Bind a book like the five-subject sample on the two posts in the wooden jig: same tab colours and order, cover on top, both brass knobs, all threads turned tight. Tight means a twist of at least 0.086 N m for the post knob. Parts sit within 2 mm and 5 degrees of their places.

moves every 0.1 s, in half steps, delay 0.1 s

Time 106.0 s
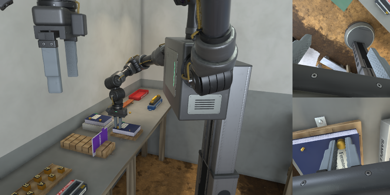C518 R455653563500600500413500549017e481561613 L460526355500600500491500600110e523459353

R501502502500622500500
R501502502500622500500
R501502502500622500500
R501502502500620500500
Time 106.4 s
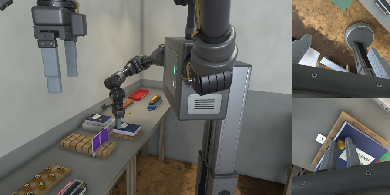C518 R455653563500600500477500597017e482562613 L460526355500600500491500600110e523459353

R501502502500614500500
R501502502500576500500
R500502500500534500500e497498499
hold
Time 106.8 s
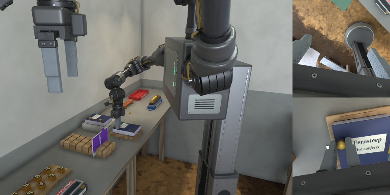C518 R455653563500600500531500595017e482563613 L460526355500600500491500600110e523459353

hold
hold
R500502500500500500510
R500502500500500500509
hold
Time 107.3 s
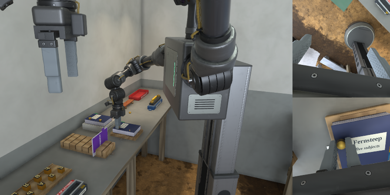C518 R455653563500600500531500595025e482563613 L460526355500600500491500600110e523459353

hold
R500500500500474500500
R502498499500432500500
R502498499500396500500
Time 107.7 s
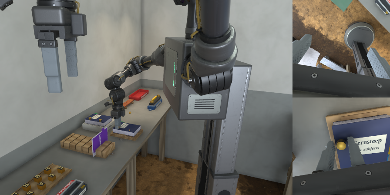C518 R455653563500600500521500598026e482563613 L460526355500600500491500600110e523459353

R500500500500380500500
R500500500500378500500
R500500500500380500500e493490499
R500500500500380500500
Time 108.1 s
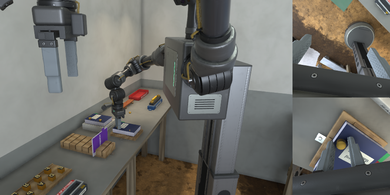C518 R455653563500600500438500578026e481562613 L460526355500600500491500600110e523459353

R500500500500380500500
R500500500500380500500
R500500500502382499500
R501500502502380499500
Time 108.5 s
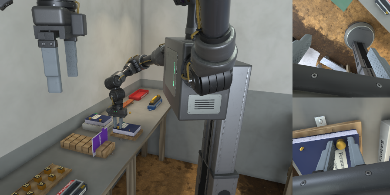C518 R455653563500600500400500510026e481561613 L460526355500600500491500600110e523459353

R500500500500378500500e493488499
R500500500500378500500
R500498500500382500500
R500498500500380500500
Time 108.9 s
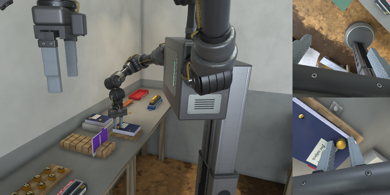C518 R455653563500600500419500442026e479559613 L460526355500600500491500600110e523459353

R500500500500380500500
R502500499500378500500
R502500499500382500500
R500500500500382500500
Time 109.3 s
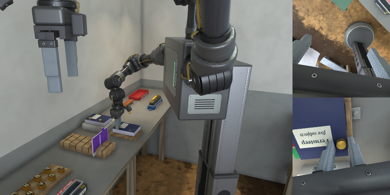C518 R455653563500600500496500400026e479558612 L460526355500600500491500600110e523459353

R500500500500380500500e496490502
R500500500500380500500
R500500500500380500500
R500500500500380500500
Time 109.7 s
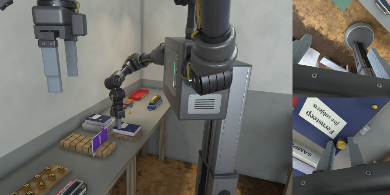C518 R455653563500600500569500427026e478557612 L460526355500600500491500600110e523459353

R500500500500378500500
R500498500500380500500e495492498
R500500500500380500500
R500500500500380500500
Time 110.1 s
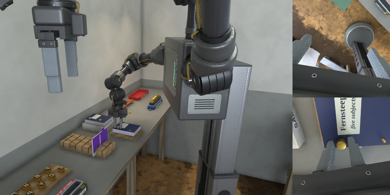C518 R455653563500600500600500490026e478556612 L460526355500600500491500600110e523459353

R501500502500378500500
R501498502500404500500
R500500500500448500500
hold
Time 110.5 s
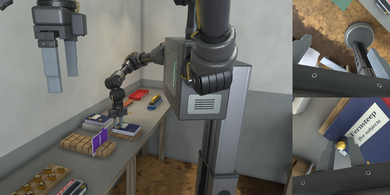C518 R455653563500600500580500559026e478555612 L460526355500600500491500600110e523459353

hold
R500500500500500500482
hold
hold
hold
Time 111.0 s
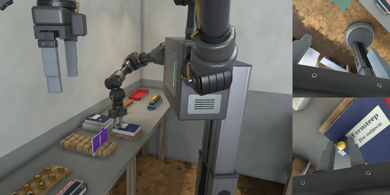C518 R455653563500600500580500560019e478555612 L460526355500600500491500600110e523459353

hold
hold
R500500500500524500500e494494496
R500500500500568500500
R500500500500604500500
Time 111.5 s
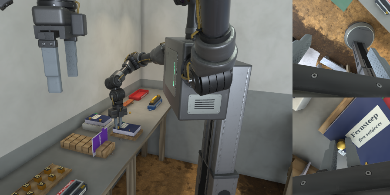C518 R455653563500600500585500552017e477555612 L460526355500600500491500600110e523459353

R500500500500620500500
R500500500500620500500
R500500500500620500500
R500500500500622500500
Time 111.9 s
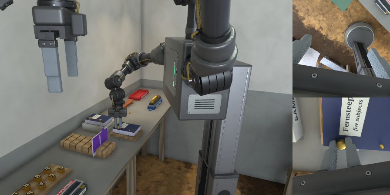C518 R455653563500600500597500477017e478556612 L460526355500600500491500600110e523459353

R500500500500622500500
R500500500500622500500e503504501
R500500500500620500500
R500500500500620500500
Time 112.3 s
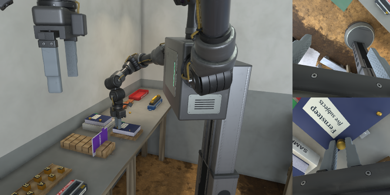C518 R455653563500600500558500418017e479558612 L460526355500600500491500600110e523459353

R500500500500620500500
R500500500500620500500e500500500
R498500501500620500500
R498500501500620500500
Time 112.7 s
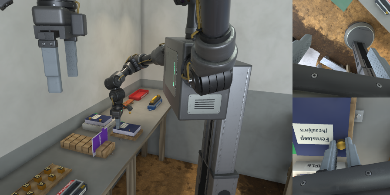C518 R455653563500600500471500404017e479558612 L460526355500600500491500600110e523459353

R498500501500622500500
R498500501501622502500
R498500501501622502500
R500500500500622500500
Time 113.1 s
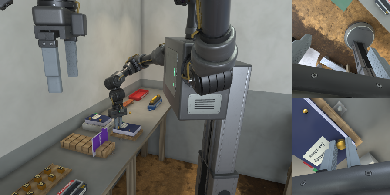C518 R455653563500600500410500456017e480560612 L460526355500600500491500600110e523459353

R500500500500622500500e503502503
R500500500500620500500
R500500500500618500500
R500500500500622500500
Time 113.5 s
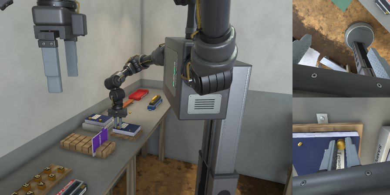C518 R455653563500600500406500535017e481561613 L460526355500600500491500600110e523459353

R500500500500622500500
R500500500500622500500e500500500
R500500500500622500500
R500500500500620500500
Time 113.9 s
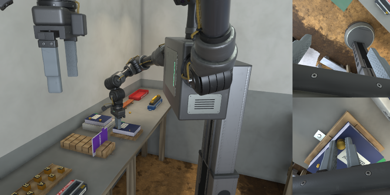C518 R455653563500600500461500592017e481562613 L460526355500600500491500600110e523459353

R500500500500622500500
R500500500500598500500
R500500500500554500500
hold
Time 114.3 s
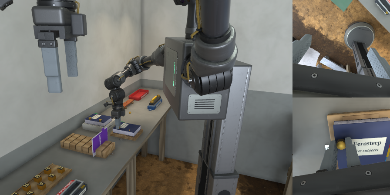C518 R455654563500600500531500595017e482563613 L460526355500600500491500600110e523459353

R500500500500502500500
hold
R500500500500500500510
R500500500500500500509
hold
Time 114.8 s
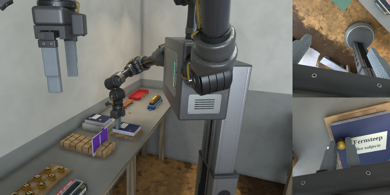C518 R455654563500600500534500594017e482563613 L460526355500600500491500600110e523459353

hold
R500500500500492500500
R500498500500454500500
R500498500500412500500
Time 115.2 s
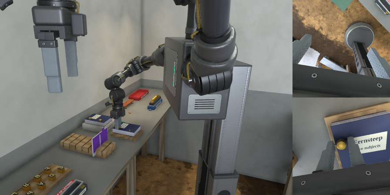C518 R455654563500600500530500595026e482563613 L460526355500600500491500600110e523459353

R500500500500388500500
R500500500500380500500e493490499
R500500500500378500500
R500498500500378500500
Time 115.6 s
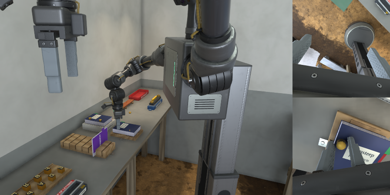C518 R455653563500600500458500591026e481561613 L460526355500600500491500600110e523459353

R502500499500378500500
R500500500500380500500
R500500500500380500500
R500500500500382500500e496492502
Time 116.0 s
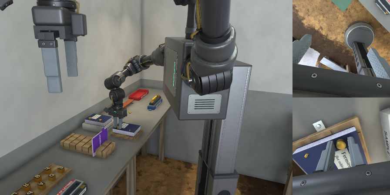C518 R455653563500600500405500531026e481561613 L460526355500600500491500600110e523459353

R500500500500380500500
R500500500500378500500
R500500500500378500500
R500500500500380500500e496490502
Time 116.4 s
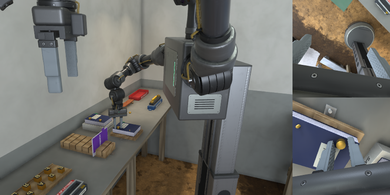C518 R455653563500600500412500452026e480560612 L460526355500600500491500600110e523459353

R501500502500382500500
R500500500500380500500
R502500499500380500500
R502500499500378500500
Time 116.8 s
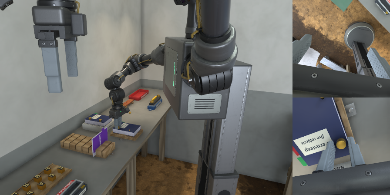C518 R455654563500600500473500404026e479559612 L460526355500600500491500600110e523459353

R500498500500378500500
R500498500500378500500e494488501
R500500500500378500500
R500500500500378500500
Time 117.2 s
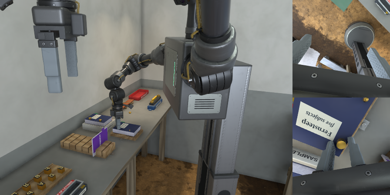C518 R455653563500600500551500414026e478557612 L460526355500600500491500600110e523459353

R500500500500380500500
R500500500500380500500
R501500502499380498500
R500500500499380498500e496492500
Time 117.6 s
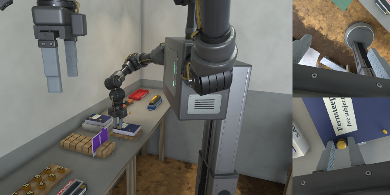C518 R455653563500600500595500469026e478557612 L460526355500600500491500600110e523459353

R500500500500380500500
R500500500500386500500
R500498500500426500500
R500500500500468500500
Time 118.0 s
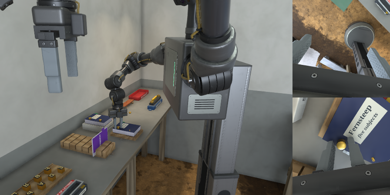C518 R455653563500600500585500553026e477555612 L460526355500600500491500600110e523459353

hold
R500500500500500500482
hold
hold
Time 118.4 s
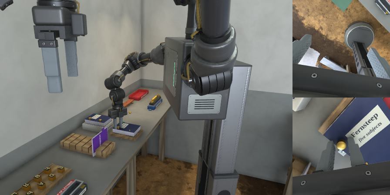C518 R455653563500600500581500559025e477555612 L460526355500600500491500600110e523459353

hold
R500500500
hold
R500500500500508500500
R500500500500546500500
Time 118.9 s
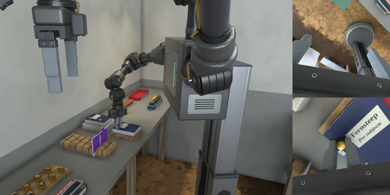C518 R455653563500600500582500558017e477555612 L460526355500600500491500600110e523459353

R500500500500588500500e500500500
R500500500500612500500
R500500500500620500500
R500500500500622500500
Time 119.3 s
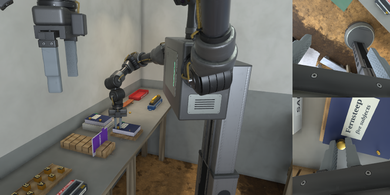C518 R455653563500600500600500495017e478556612 L460526355500600500491500600110e523459353

R500500500500622500500
R500500500500622500500
R500500500500620500500e500500500
R500500500500620500500
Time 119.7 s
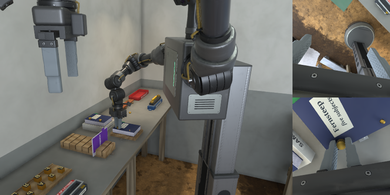C518 R455653563500600500565500424017e478557612 L460526355500600500491500600110e523459353

R498500501500622500500
R498500501500620500500
R498500501500620500500
R498500501501620502500
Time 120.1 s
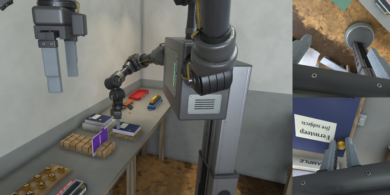C518 R455653563500600500489500401017e479558613 L460526355500600500491500600110e523459353

R498500501501620502500
R498500501500622500500e502504499
R498500501500622500500
R498500501500622500500
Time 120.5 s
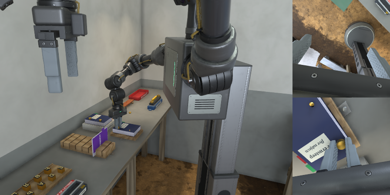C518 R455654563500600500421500439017e480559613 L460526355500600500491500600110e523459353

R499500503500622500500
R499500503500620500500
R499500503500620500500e499500498
R501500502502622499500
